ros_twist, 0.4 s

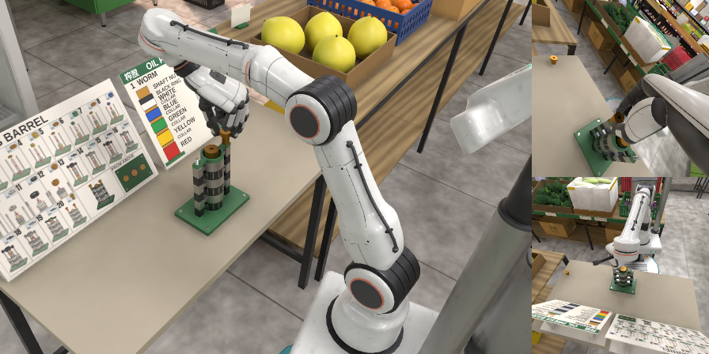R 526 -223 232, -1 0 -100, -95 -31 1, 11, tips 22 43 176, 23 88 178, 9 64 89, -14 61 79, -31 60 72. Base. Camera 73 635 959, 27 -69 -67, -91 -41 6

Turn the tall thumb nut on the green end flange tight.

twist: {linear: {x: 0.000, y: 0.000, z: 0.000}, angular: {x: 0.00, y: -0.02, z: -0.03}}
gripper: {position: 0.011}
thumb: {thumb_x: -0.012, thumb_y: -0.062, thumb_z: 0.020}
index: {index_x: -0.006, index_y: 0.066, index_z: 0.023}
middle: {middle_x: 0.000, middle_y: 0.000, middle_z: 0.000}
ring: {ring_x: 0.001, ring_y: -0.003, ring_z: 0.001}
little: {little_x: 0.000, little_y: 0.000, little_z: 0.000}
cmd_vel: {linear: {x: 0.000, y: 0.000}, angular: {z: 0.000}}
